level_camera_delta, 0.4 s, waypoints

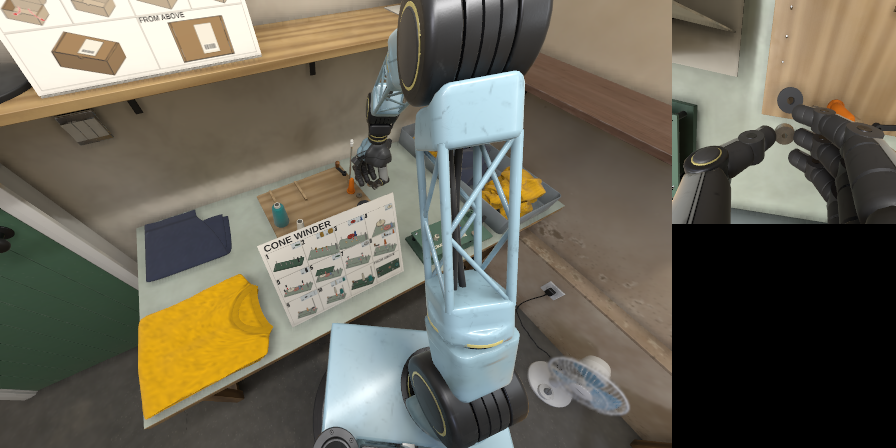R 131 652 677, 1 100 -1, -59 1 81, 19, tips 0 -21 175, 30 17 177, 0 21 178, -30 17 177. Base. Camera 1596, 0 81 59, 100 0 0

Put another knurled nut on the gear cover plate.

R542492473500447500485t500504499i500500500m500495499r500500500 B500500500
